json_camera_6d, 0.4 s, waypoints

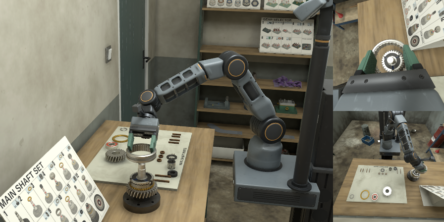R -88 123 1333, -14 84 -52, -99 -8 14, 67. Base. Camera 793, 2 -94 -34
{"arm": {"position": [-0.088, 0.123, 1.333], "rotation": [-0.078, -0.538, -0.840, -0.987, -0.075, 0.140], "gripper": 0.067}, "base": [0.000, 0.000, 0.000]}

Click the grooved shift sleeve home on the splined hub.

{"arm": {"position": [-0.087, 0.183, 1.353], "rotation": [-0.073, -0.541, -0.838, -0.987, -0.079, 0.138], "gripper": 0.080}, "base": [0.000, 0.000, 0.000]}
